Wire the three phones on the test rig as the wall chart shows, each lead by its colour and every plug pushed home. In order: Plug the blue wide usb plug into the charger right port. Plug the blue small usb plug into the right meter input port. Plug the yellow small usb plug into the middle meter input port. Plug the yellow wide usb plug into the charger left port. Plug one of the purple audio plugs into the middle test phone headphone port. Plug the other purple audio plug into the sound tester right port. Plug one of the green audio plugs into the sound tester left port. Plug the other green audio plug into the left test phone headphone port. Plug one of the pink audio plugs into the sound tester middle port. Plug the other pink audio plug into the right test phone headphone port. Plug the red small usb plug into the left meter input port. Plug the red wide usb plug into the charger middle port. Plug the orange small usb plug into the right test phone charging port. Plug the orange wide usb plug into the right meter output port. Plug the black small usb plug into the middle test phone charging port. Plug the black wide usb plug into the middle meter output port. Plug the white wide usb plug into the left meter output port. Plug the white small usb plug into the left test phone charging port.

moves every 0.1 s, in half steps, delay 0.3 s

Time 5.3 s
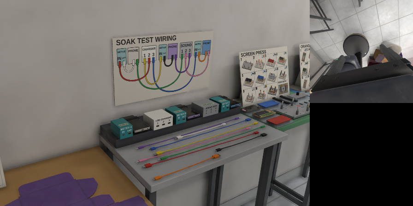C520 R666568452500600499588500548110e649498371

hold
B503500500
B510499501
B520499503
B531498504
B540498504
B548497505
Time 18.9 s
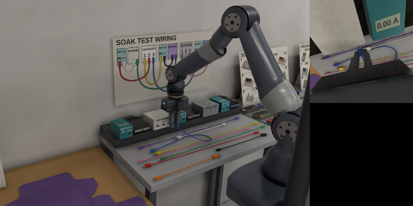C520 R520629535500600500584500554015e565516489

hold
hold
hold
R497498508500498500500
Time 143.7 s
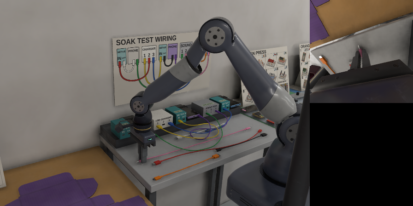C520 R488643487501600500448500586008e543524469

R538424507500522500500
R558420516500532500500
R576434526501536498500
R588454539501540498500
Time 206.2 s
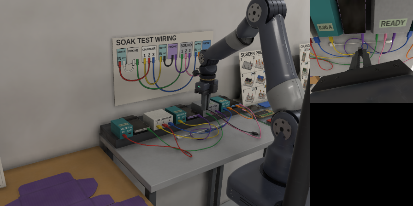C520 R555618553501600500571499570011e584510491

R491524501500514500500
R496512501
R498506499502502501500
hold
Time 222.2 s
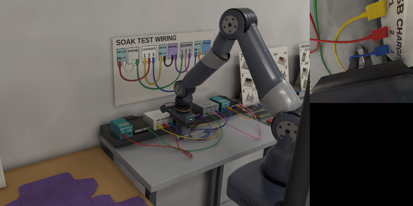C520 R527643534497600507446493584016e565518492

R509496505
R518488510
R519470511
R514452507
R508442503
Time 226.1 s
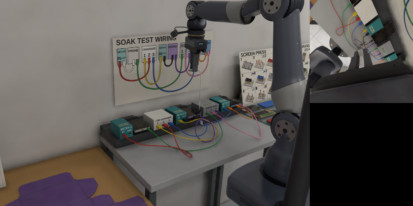C520 R539568539500600500475500597015e589502472

R503464499
R503462499
R503468499
R502476501
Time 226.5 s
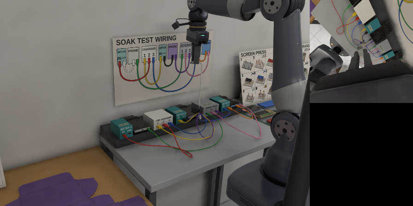C520 R540560540500600500475500597015e589502472

R500484500
hold
hold
hold
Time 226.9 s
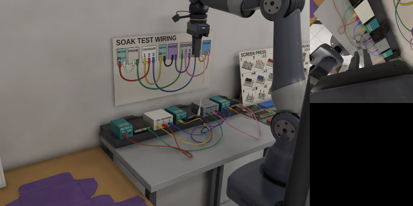C520 R540554540500600500475500597015e589502472

hold
hold
hold
hold
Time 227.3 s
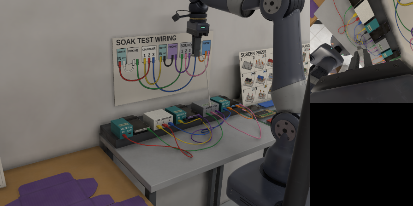C520 R540554540500600500475500597015e589502472

hold
hold
hold
hold
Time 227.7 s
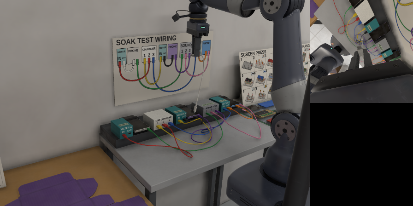C520 R540554540500600500475500597015e589502472

hold
hold
hold
hold
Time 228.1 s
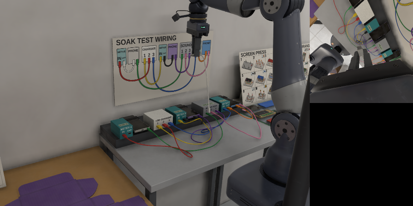C520 R540554540500600500475500597015e589502472

hold
hold
hold
hold
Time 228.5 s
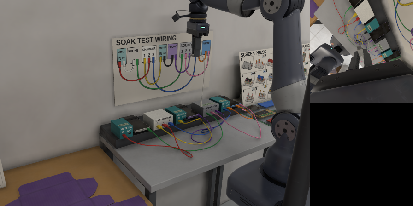C520 R540554540500600500475500597015e589502472

hold
hold
hold
hold
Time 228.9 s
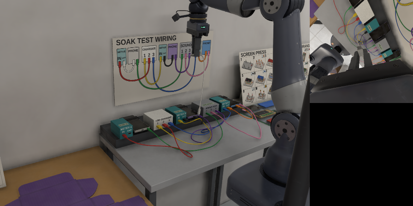C520 R540554540500600500475500597015e589502472

hold
hold
hold
hold
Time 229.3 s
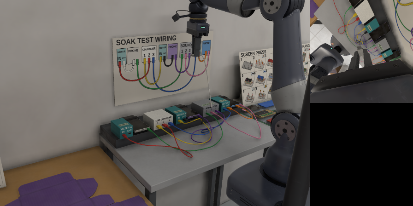C520 R540554540500600500475500597015e589502472

hold
hold
hold
hold
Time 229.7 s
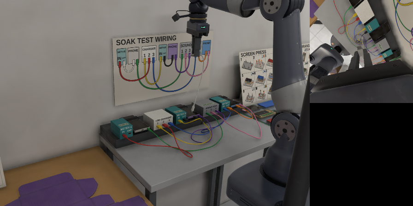C520 R540554540500600500475500597015e589502472

hold
hold
hold
hold
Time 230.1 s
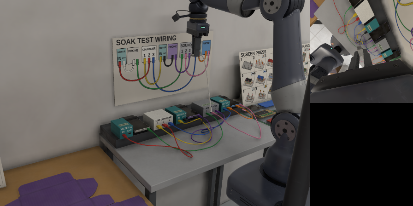C520 R540554540500600500475500597015e589502472

hold
hold
hold
hold
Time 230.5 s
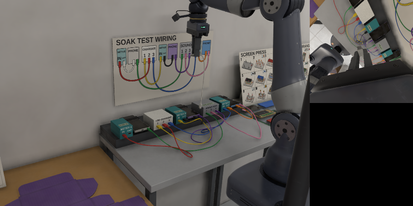C520 R540554540500600500475500597015e589502472

hold
hold
hold
hold
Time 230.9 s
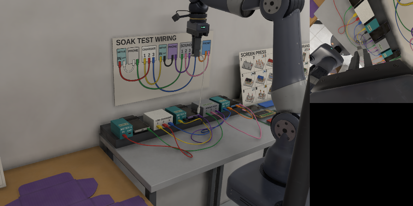C520 R540554540500600500475500597015e589502472

hold
hold
hold
hold
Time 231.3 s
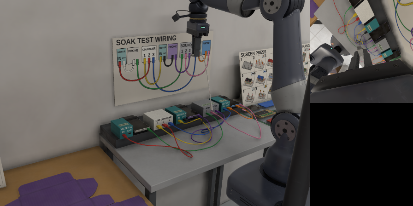C520 R540554540500600500475500597015e589502472

hold
hold
hold
hold
